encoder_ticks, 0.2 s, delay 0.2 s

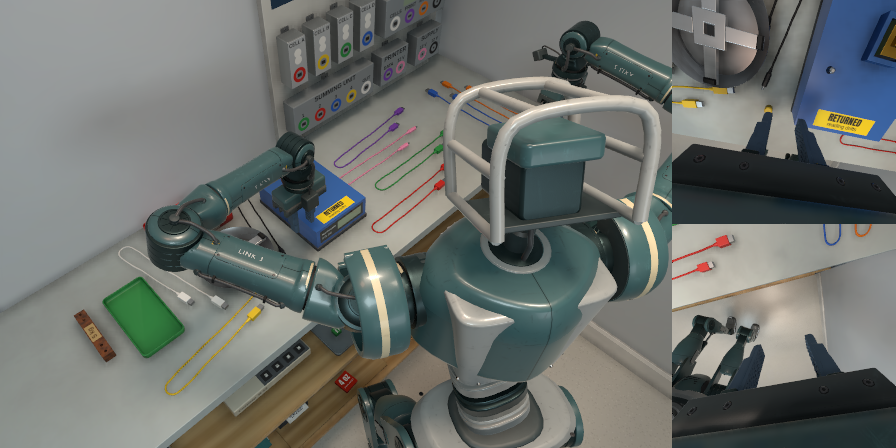R joints 123 59 -111 93 -73 97 3, 463 -343 211, 0 1 -100, 49 -87 -1, 58. L joints 119 62 -117 119 -79 82 83, 390 268 115, 1 0 -100, 49 -87 0, 33. Torso joints 364. Base. Camera -384 357 1003, 64 -14 -76, -23 -97 -2
3446,2719,785,3107,1219,3149,2079,58,3399,2756,715,3404,1144,2985,2988,33,364,0,0,2048

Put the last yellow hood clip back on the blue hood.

3446,2720,784,3107,1219,3149,2079,58,3326,2827,667,3497,1026,2922,3027,33,364,0,0,2048
